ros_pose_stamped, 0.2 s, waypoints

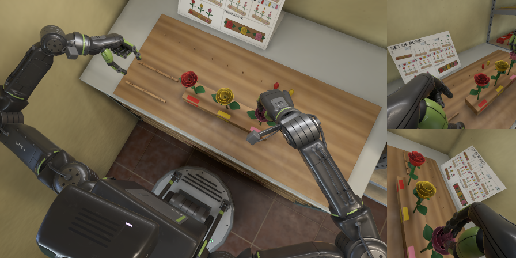R 483 -127 220, 2 4 -100, 71 71 4, 7, tips 14 36 124, 25 57 126, 6 58 125, -11 43 56, -22 42 51. L 416 316 269, -10 -52 -85, -95 30 -7, 31, tips 15 -15 125, 15 -79 126, 6 -44 74, -10 -40 66, -22 -39 59. Base. Camera 232 -142 1017, 12 22 -97, 49 -86 -14
right_pose: {position: {x: 0.4835, y: -0.1275, z: 0.2199}, orientation: {x: 0.383, y: 0.924, z: 0.020, w: 0.001}}
right_gripper: {position: 0.0067}
right_thumb: {thumb_x: 0.0136, thumb_y: 0.0362, thumb_z: 0.1236}
right_index: {index_x: 0.0249, index_y: 0.0573, index_z: 0.1255}
right_middle: {middle_x: 0.0062, middle_y: 0.0585, middle_z: 0.1247}
right_ring: {ring_x: -0.0106, ring_y: 0.0427, ring_z: 0.0557}
right_little: {little_x: -0.0223, little_y: 0.0418, little_z: 0.0507}
left_pose: {position: {x: 0.4159, y: 0.3158, z: 0.2691}, orientation: {x: 0.561, y: -0.780, z: 0.189, w: 0.203}}
left_gripper: {position: 0.0310}
left_thumb: {thumb_x: 0.0147, thumb_y: -0.0151, thumb_z: 0.1247}
left_index: {index_x: 0.0148, index_y: -0.0785, index_z: 0.1257}
left_middle: {middle_x: 0.0064, middle_y: -0.0437, middle_z: 0.0743}
left_ring: {ring_x: -0.0098, ring_y: -0.0398, ring_z: 0.0658}
left_little: {little_x: -0.0217, little_y: -0.0394, little_z: 0.0592}
base: {forward: 0.0000, left: 0.0000, turn_left: 0.000}

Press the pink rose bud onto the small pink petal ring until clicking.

right_pose: {position: {x: 0.4820, y: -0.1294, z: 0.2057}, orientation: {x: 0.383, y: 0.924, z: 0.011, w: -0.005}}
right_gripper: {position: 0.0000}
right_thumb: {thumb_x: 0.0168, thumb_y: 0.0531, thumb_z: 0.1187}
right_index: {index_x: 0.0218, index_y: 0.0474, index_z: 0.1225}
right_middle: {middle_x: 0.0061, middle_y: 0.0510, middle_z: 0.1216}
right_ring: {ring_x: -0.0108, ring_y: 0.0429, ring_z: 0.0555}
right_little: {little_x: -0.0216, little_y: 0.0420, little_z: 0.0514}
left_pose: {position: {x: 0.4166, y: 0.3157, z: 0.2691}, orientation: {x: 0.561, y: -0.780, z: 0.188, w: 0.203}}
left_thumb: {thumb_x: 0.0147, thumb_y: -0.0152, thumb_z: 0.1247}
left_index: {index_x: 0.0148, index_y: -0.0786, index_z: 0.1257}
left_middle: {middle_x: 0.0065, middle_y: -0.0437, middle_z: 0.0744}
left_ring: {ring_x: -0.0098, ring_y: -0.0397, ring_z: 0.0658}
left_little: {little_x: -0.0216, little_y: -0.0394, little_z: 0.0592}
base: {forward: -0.0001, left: 0.0002, turn_left: 0.000}
